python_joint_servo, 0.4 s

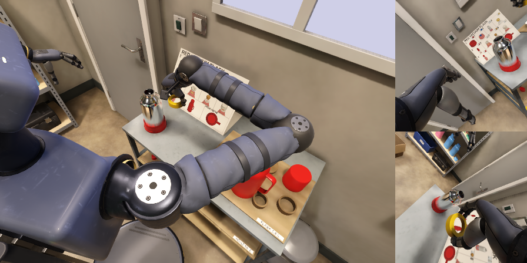R joints 94 54 -85 121 81 -61 4, 492 -127 297, 21 -11 -97, 47 88 0, 56, tips 15 9 124, 24 81 125, 6 79 125, -10 43 56, -22 42 51. L joints 23 59 3 106 83 -74 -17, 529 361 291, 21 -15 -97, -79 55 -26, 96, tips 15 12 123, 21 -106 124, 4 -106 125, -13 -107 122, -28 -104 102. Torso joints 785. Camera -62 -322 817, 62 12 -78, 23 -97 3
right.servo_j([1.649, 0.944, -1.476, 2.112, 1.412, -1.059, 0.069])
right.gripper.move(0.056)
right.move_thumb(0.015, 0.009, 0.124)
right.move_index(0.024, 0.081, 0.125)
right.move_middle(0.006, 0.079, 0.125)
right.move_ring(-0.010, 0.043, 0.056)
right.move_little(-0.022, 0.042, 0.051)
left.servo_j([0.401, 1.035, 0.056, 1.856, 1.449, -1.286, -0.303])
left.gripper.move(0.096)
left.move_thumb(0.015, 0.012, 0.123)
left.move_index(0.021, -0.106, 0.124)
left.move_middle(0.004, -0.106, 0.125)
left.move_ring(-0.013, -0.107, 0.122)
left.move_little(-0.028, -0.104, 0.102)
torso.move(0.785)

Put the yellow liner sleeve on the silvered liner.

right.servo_j([1.616, 0.614, -1.508, 1.898, 1.207, -1.094, 0.312])
right.gripper.move(0.041)
right.move_thumb(0.016, 0.028, 0.122)
right.move_index(0.023, 0.070, 0.124)
right.move_middle(0.006, 0.070, 0.123)
left.servo_j([0.400, 1.035, 0.057, 1.855, 1.450, -1.285, -0.304])
